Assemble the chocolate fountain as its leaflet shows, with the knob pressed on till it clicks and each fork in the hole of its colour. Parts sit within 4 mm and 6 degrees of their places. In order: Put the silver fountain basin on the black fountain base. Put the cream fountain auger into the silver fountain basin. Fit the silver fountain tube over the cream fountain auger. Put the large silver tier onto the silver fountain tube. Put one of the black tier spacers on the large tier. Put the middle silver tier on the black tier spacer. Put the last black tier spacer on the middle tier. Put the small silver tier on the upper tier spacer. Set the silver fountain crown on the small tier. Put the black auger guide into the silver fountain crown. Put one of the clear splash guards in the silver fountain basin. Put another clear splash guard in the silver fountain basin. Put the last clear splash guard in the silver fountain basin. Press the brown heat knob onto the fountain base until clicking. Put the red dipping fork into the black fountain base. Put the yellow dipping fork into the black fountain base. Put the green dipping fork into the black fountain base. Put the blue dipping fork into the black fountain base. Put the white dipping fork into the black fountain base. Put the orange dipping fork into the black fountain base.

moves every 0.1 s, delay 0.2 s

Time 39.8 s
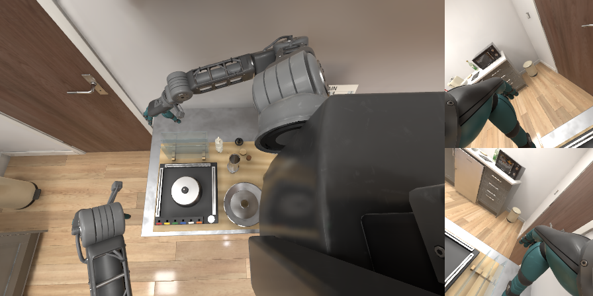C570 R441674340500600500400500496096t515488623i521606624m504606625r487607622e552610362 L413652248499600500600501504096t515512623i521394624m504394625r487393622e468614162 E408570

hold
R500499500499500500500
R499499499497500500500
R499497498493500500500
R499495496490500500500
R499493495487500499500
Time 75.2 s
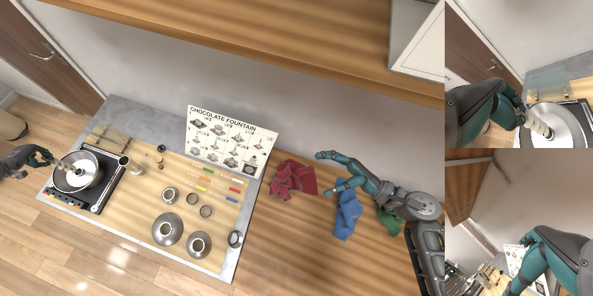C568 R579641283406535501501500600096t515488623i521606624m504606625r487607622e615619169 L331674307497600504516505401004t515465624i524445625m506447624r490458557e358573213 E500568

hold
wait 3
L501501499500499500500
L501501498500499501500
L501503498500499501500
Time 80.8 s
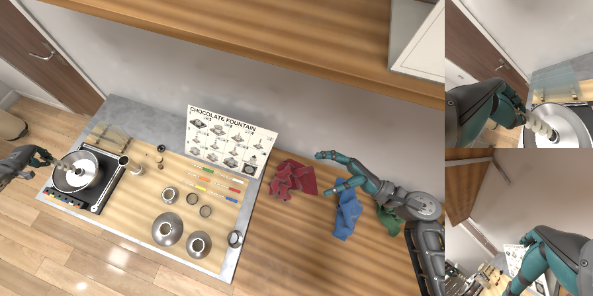C569 R579641283406535501501500600096t515488623i521606624m504606625r487607622e615619169 L331674307490599509524511403004t515466625i524446625m507447624r490458559e358572211 E500568

hold
hold
hold
hold
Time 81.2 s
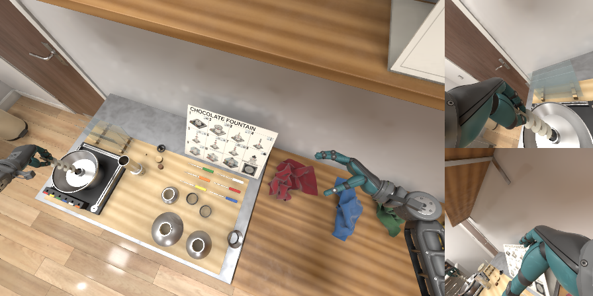C569 R579641283406535501501500600096t515488623i521606624m504606625r487607622e615619169 L331674307490599509524511403004t515466625i524446625m507447624r490458559e358572212 E500568

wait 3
L500500499
L500502499
L500504499
L501506500
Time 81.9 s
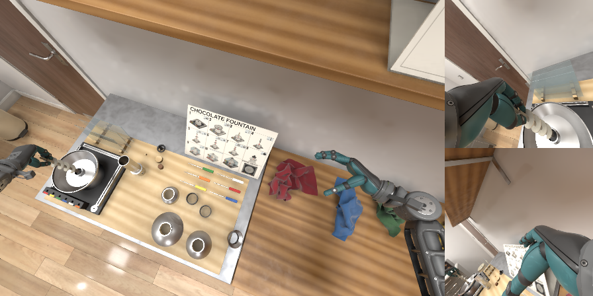C569 R579641283406535501501500600096t515488623i521606624m504606625r487607622e615619169 L331674307490599509524511403004t515466625i524446625m507447624r490458559e358572212 E500568

L501507500
L500507500
L499507500
hold
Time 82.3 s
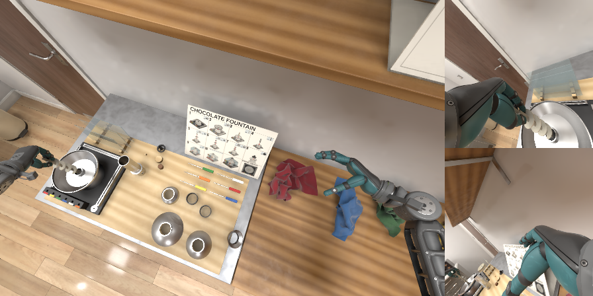C569 R579641283406535501501500600096t515488623i521606624m504606625r487607622e615619169 L331676307490599509524511403004t515466625i524446625m507447624r490458559e358573213 E500568

L500501500
hold
hold
hold
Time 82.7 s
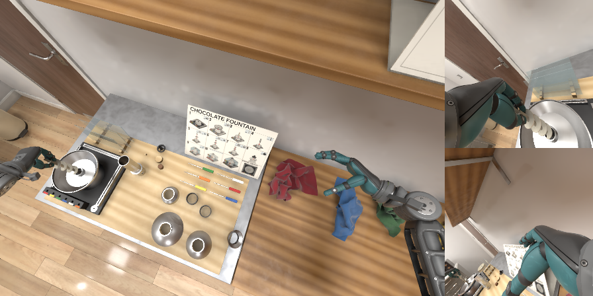C569 R579641283406535501501500600096t515488623i521606624m504606625r487607622e615619169 L331678307490599509524511403004t515466625i524446625m507447624r490458559e358574214 E500568

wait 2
Lt500497499i500501499m500502499
Lt499500500i500501500m500501500
Lt500502500i500498500m500498500
Lt500504500i500495500m500495500
Lt500509499i501488500m500488500r500501502
Lt500510499i500487500m500486501r500501504
Lt500506499m500490501r500501505
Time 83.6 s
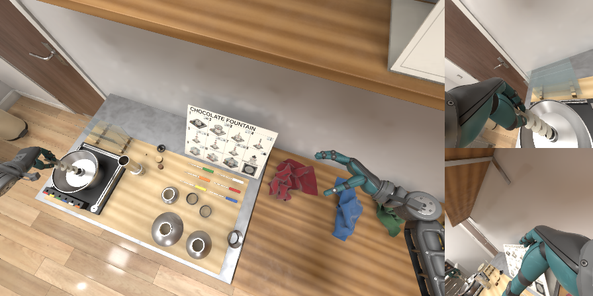C569 R579641283406535501501500600096t515488623i521606624m504606625r487607622e615619169 L331678307490599509524511403011t515469625i524443625m507444624r490458559e358574213 E500568

Lt500501500i499496500r500501505
hold
hold
Lr500500501
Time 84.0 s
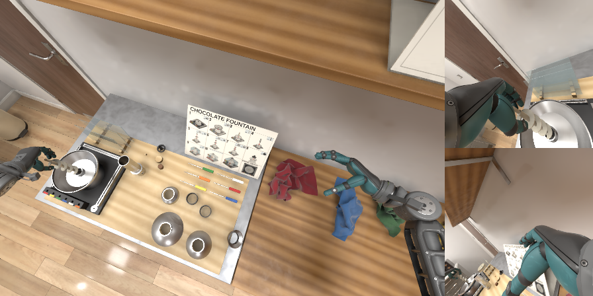C569 R579641283406535501501500600096t515488623i521606624m504606625r487607622e615619169 L331678307490599509524511403029t515475625i524431625m507432625r490460565e358574213 E500568

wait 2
L500494500t500511500i500489500m500489500
L500487500t500520500i500480500m500480500
L500479500i500482500
L503476500500501500500
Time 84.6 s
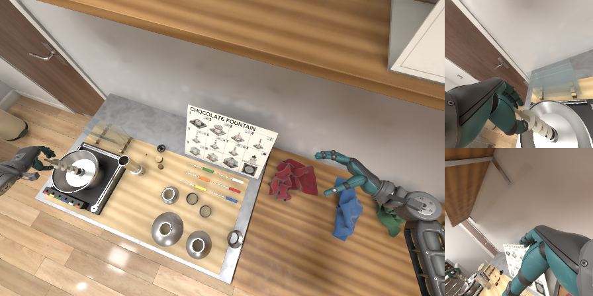C569 R579641283406535501501500600096t515488623i521606624m504606625r487607622e615619169 L331677307490599509524511403038t515480625i524426626m507427625r490460566e358574213 E500568

L515486501500502499500
L528501503499504499500
L541510504498506498500
L549513505498507498500
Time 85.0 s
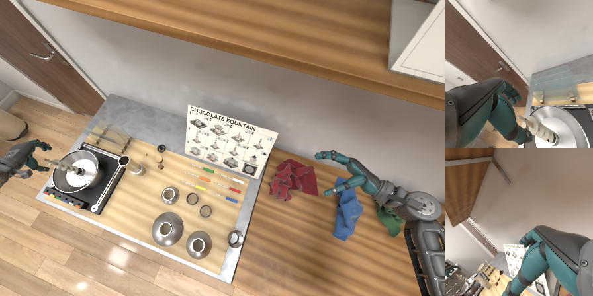C569 R579641283406535501501500600096t515488623i521606624m504606625r487607622e615619169 L335670307491599509522511403068t515495625i524412625m507412625r490460566e358570209 E500568

L552515505498507498500
L553516505498508498500
L553515505498508498500
L553515505498507498500e502508516
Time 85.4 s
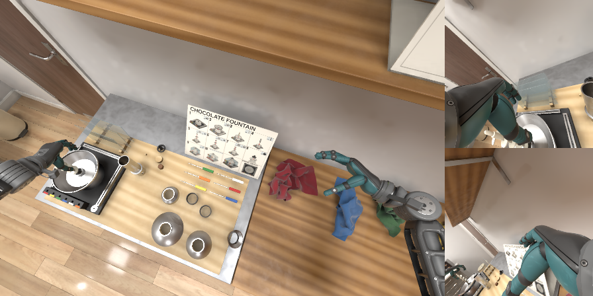C569 R579641283406535501501500600096t515488623i521606624m504606625r487607622e615619169 L356675309494600507512507401068t515495625i524412625m507412625r490460566e358572211 E500568

L552515505498508497500e504509520
L550514506498509497500
L545515503497508498500
L538512504498506499500
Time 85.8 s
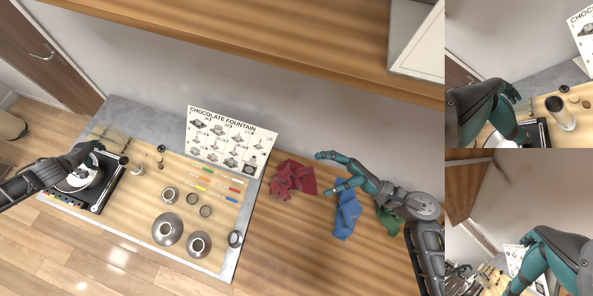C569 R580645282406535499499500600096t515488623i521606624m504606625r487607622e618623169 L380686308498600504501504400068t515495625i524412625m507412625r490460566e362579214 E500568

L527508503499505499500
L517505502499503499500
L507503500
hold
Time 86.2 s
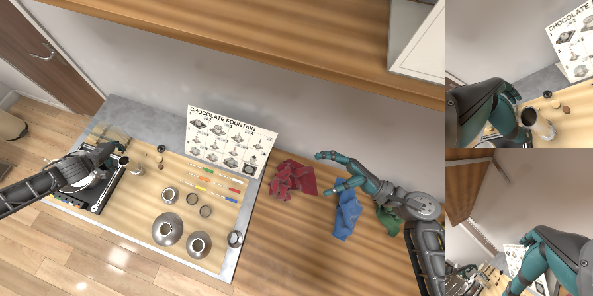C569 R580645282406535499499500600096t515488623i521606624m504606625r487607622e618623169 L395691309500600501492501400068t515495625i524412625m507412625r490460566e364585221 E500568

L500500500
hold
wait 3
L500503500
L500506500499501500500
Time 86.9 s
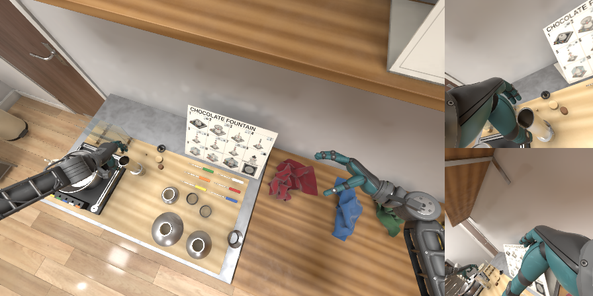C569 R580645282406535499499500600096t515488623i521606624m504606625r487607622e618623169 L396691309500600501492501400068t515495625i524412625m507412625r490460566e364585221 E500568

L500511500
L500514500
L501515499
L500514500
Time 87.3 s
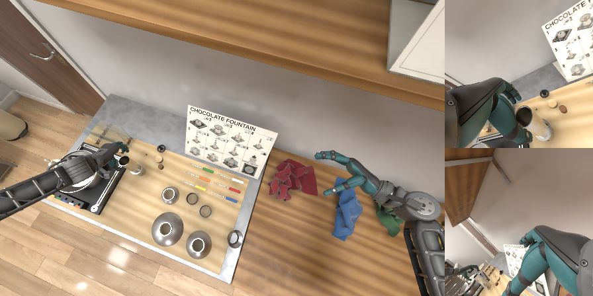C569 R580645282406535499499500600096t515488623i521606624m504606625r487607622e618623169 L396695309500600500491500400068t515495625i524412625m507412625r490460566e365587223 E500568

L500512500
L500509500
hold
hold
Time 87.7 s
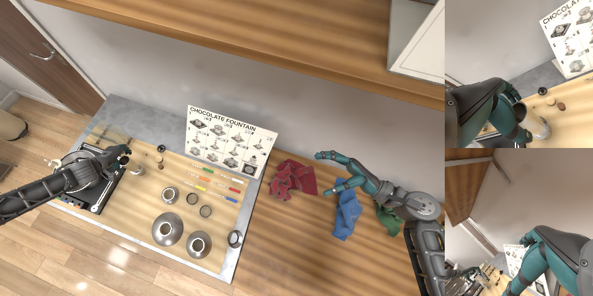C569 R580645282406535499499500600096t515488623i521606624m504606625r487607622e618623169 L396700309500600500491500400068t515495625i524412625m507412625r490460566e366590224 E500568

hold
L500501500t500496500i500505500m500505500
hold
L500500500i500505500m500505500
Lt499496500i500505500m500505500
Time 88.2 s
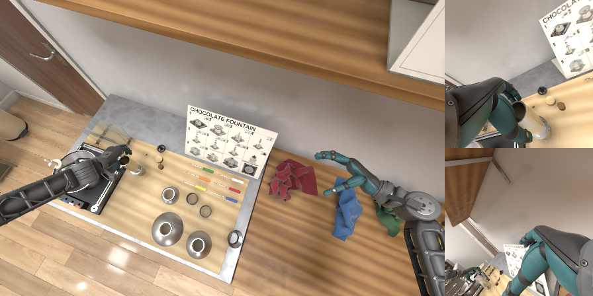C569 R580645282406535499499500600096t515488623i521606624m504606625r487607622e618623169 L396701309500600500491500400067t515495625i524413625m507413625r490460566e366591224 E500568

Li500505500m500505500
Lt500496500i500505500m500505500
Lt500497500i500505500m500505500
Lt500496500i500505500m500505500
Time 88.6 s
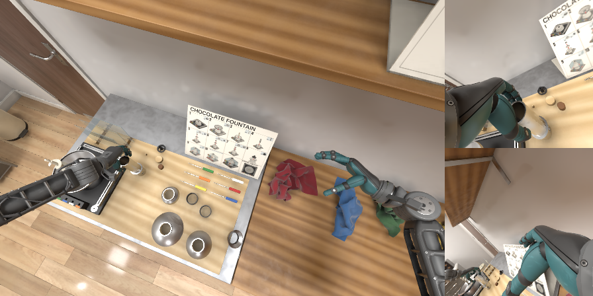C569 R580645282406535499499500600096t515488623i521606624m504606625r487607622e618623169 L396701309500600500491500400055t515490625i524420625m507420625r490460566e366591224 E500568

Lt500496500i500505500m500505500
Lt500496500i500505500m500499500
Lt500495500i500505500m500498500
Lt500499500i500501500m500501500
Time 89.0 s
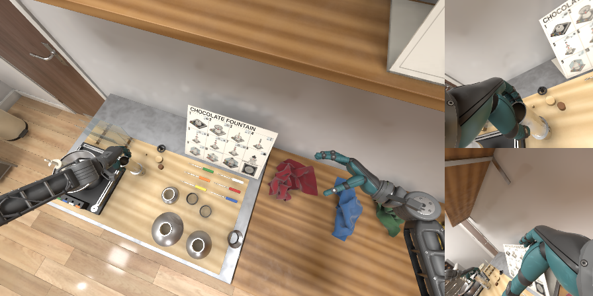C569 R580645282406535499499500600096t515488623i521606624m504606625r487607622e618623169 L396701309500600500491500400045t515486625i524426625m507425625r490460566e366591224 E500568

Lt501488498i499506498m500508498r500500499
Lt502477495i499512497m499513497r500500497
Lt503468491i498516496m499516495
Lr500500497
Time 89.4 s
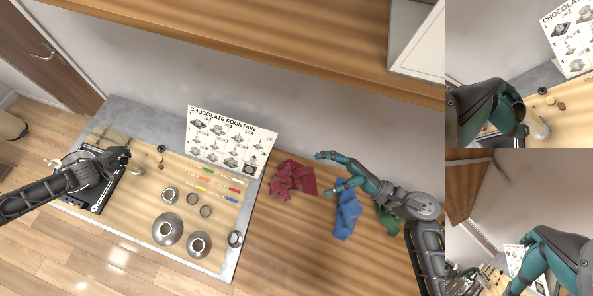C569 R580645282406535499499500600096t515488623i521606624m504606625r487607622e618623169 L396701309500600500491500400043t515484625i524427626m507425625r490460566e366591224 E500568

Lt502468491i498518496m500517495r500500497
Lt501477494i499514497m500513496
Lt501478495i499513497m500512497r500500497
L500499500r500500497
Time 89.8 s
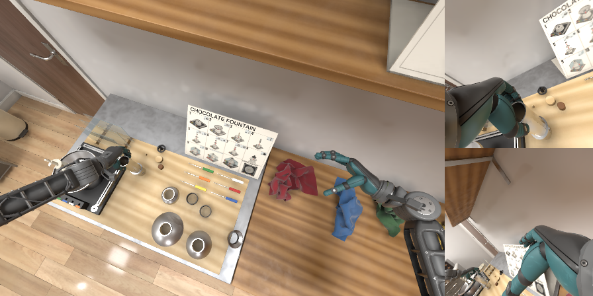C569 R580645282406535499499500600096t515488623i521606624m504606625r487607622e618623169 L396701309500600500491500400040t515482624i524428625m506426625r490460562e366591224 E500568

L500494500
L500488500r500499497
L499480501t502474494i498514497m499513496
L496472500500499500500t502471492i498515496m499515495
